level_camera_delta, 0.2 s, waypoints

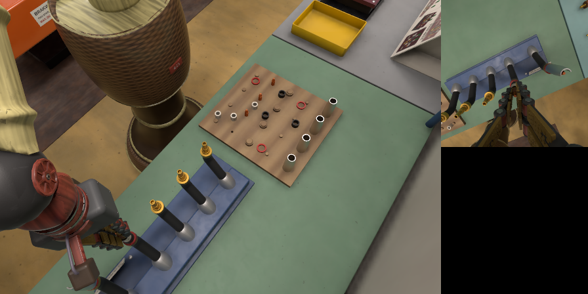R -209 510 82, 0 100 0, -88 0 -48, 6. Camera 711, -4 90 44, 100 5 0

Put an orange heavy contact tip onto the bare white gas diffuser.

R500498500500500500494
